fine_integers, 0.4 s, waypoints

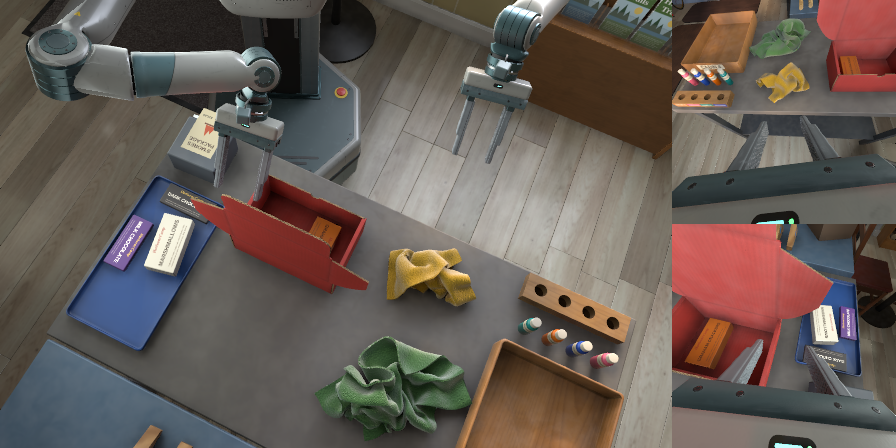R 588 -49 134, 60 -20 -78, -33 -94 -1, 78. L 517 446 185, 62 -17 -77, -26 -97 0, 60. Base. Camera 1079 112 1224, -35 4 -93, -1 100 5
58815,-4914,13379,28232,-4819,10037,7782,51677,44618,18550,28461,-3781,10354,5995,0,0,0

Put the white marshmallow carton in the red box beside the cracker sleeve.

58503,-13288,12101,28680,-4194,9624,7782,51663,44645,18539,28471,-3773,10352,5995,3,2,-3
